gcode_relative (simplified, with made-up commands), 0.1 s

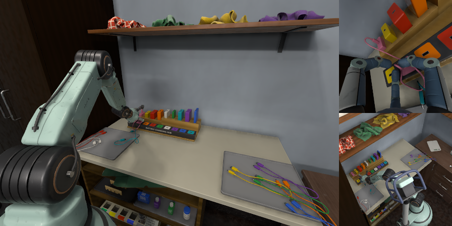R 697 228 78, 81 11 -57, -53 -28 -80, 18, tips 0 -18 132, 16 6 132, -14 8 132. Base. Camera -144 -360 551, 85 35 -40, 38 -93 0

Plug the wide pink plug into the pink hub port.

G91 G1 X0.0 Y0.0 Z0.0 A0.0 B0.0 C0.0 S22.4
M100 (thumb) 0.0 2.9 0.0
M100 (index) -0.4 1.3 -0.2
M100 (middle) -1.0 0.2 0.5
